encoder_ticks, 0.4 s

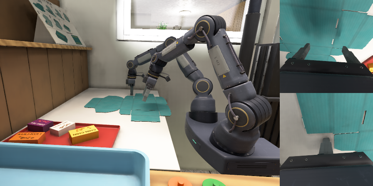R joints 21 32 -8 76 -15 63 -19, 491 -462 12, 0 0 -100, 3 100 0, 0. L joints -60 47 -7 85 -27 55 67, 410 -164 76, 34 -1 -94, 3 100 0, 100. Torso joints 399. Base. Camera 462 725 323, -3 -97 -25, -100 2 3
2287,2416,1962,2912,1872,2768,1829,0,1365,2583,1964,3015,1742,2674,2806,100,399,0,0,2048

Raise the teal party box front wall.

2263,2406,1962,2939,1866,2761,1857,0,1365,2582,1964,3016,1742,2674,2806,100,399,0,0,2048
